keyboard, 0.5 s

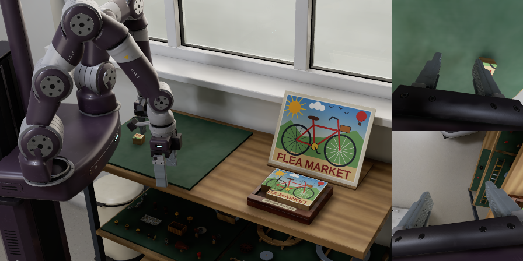R -127 834 1314, 0 100 0, 21 0 98, 94. L -223 1003 1861, 1 100 -1, -92 1 39, 56. Base. Camera 1085, -3 48 88, 100 6 0

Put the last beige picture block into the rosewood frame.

R> a1 L> a47 f8 w44 q1
